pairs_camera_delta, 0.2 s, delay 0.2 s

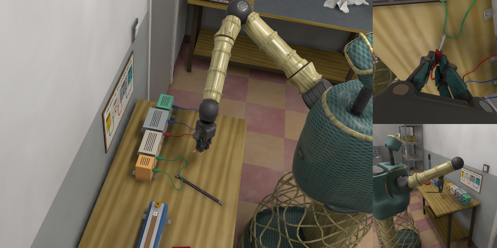R 75 101 1872, -8 69 72, -58 -62 53, 13. Camera 1518, 8 -69 -72

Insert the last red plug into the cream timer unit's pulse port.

position x=-74 y=-6 z=+41 rotation rx=-3.0 ry=+26.3 rz=+27.8 grip=-13
